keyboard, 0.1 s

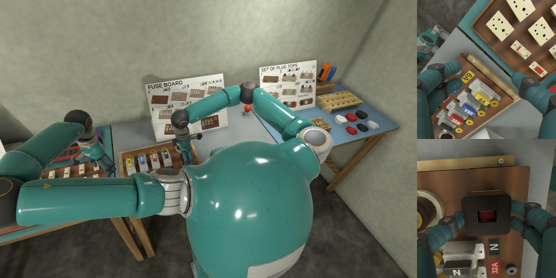R -56 780 624, 8 100 2, 34 -1 -94, 49, tips 0 -33 145, 12 34 146, -12 34 146. L -364 685 481, -1 100 1, -88 -1 47, 61, tips 0 40 145, 12 -39 146, -12 -38 146. Base. Camera 856, 4 72 69, 100 -6 0

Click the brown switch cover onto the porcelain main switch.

R> f2 x15
